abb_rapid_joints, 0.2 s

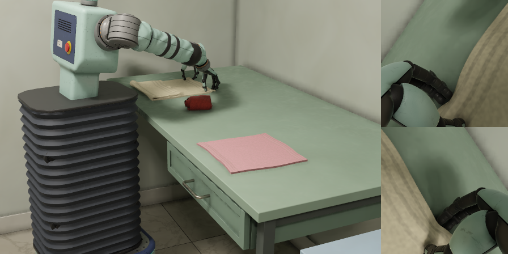R joints 76 12 -69 57 58 -73 82, 612 43 813, -4 0 -100, 99 11 -4, 31, tips 13 19 104, 18 62 105, 3 64 105. L joints 59 49 -54 67 82 -54 20, 640 261 813, -4 2 -100, -92 38 4, 30, tips 13 -18 104, 18 -59 105, 3 -62 105. Torso joints 234. Base. Camera -692 -1866 1445, 50 80 -33, 85 -53 0
T_ROB_R: MoveAbsJ [76.0,12.3,-68.8,56.7,58.3,-72.9,81.8], vmax, fine, tool0;
T_ROB_R: g_MoveTo 31.1;
T_ROB_R: Set_thumb [12.8,19.4,103.6];
T_ROB_R: Set_index [17.5,62.2,104.7];
T_ROB_R: Set_middle [3.3,64.0,104.7];
T_ROB_L: MoveAbsJ [59.3,48.9,-53.6,67.1,82.3,-54.5,19.6], vmax, fine, tool0;
T_ROB_L: g_MoveTo 30.0;
T_ROB_L: Set_thumb [13.0,-18.2,103.9];
T_ROB_L: Set_index [17.7,-59.4,104.5];
T_ROB_L: Set_middle [3.3,-62.2,104.9];
Set_torso [233.8];
Set_base [0.0,0.0,0.0];

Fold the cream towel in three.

T_ROB_R: MoveAbsJ [75.5,12.7,-69.0,58.0,58.0,-73.5,82.8], vmax, fine, tool0;
T_ROB_R: g_MoveTo 26.8;
T_ROB_R: Set_thumb [12.8,20.4,104.6];
T_ROB_R: Set_index [17.5,58.7,105.7];
T_ROB_R: Set_middle [3.3,60.0,105.7];
T_ROB_L: MoveAbsJ [58.5,49.5,-53.6,68.2,81.8,-54.1,19.9], vmax, fine, tool0;
T_ROB_L: g_MoveTo 18.2;
T_ROB_L: Set_thumb [14.0,-28.2,101.9];
T_ROB_L: Set_index [17.7,-53.4,103.5];
T_ROB_L: Set_middle [3.3,-58.2,103.9];
Set_base [0.2,0.0,0.0];
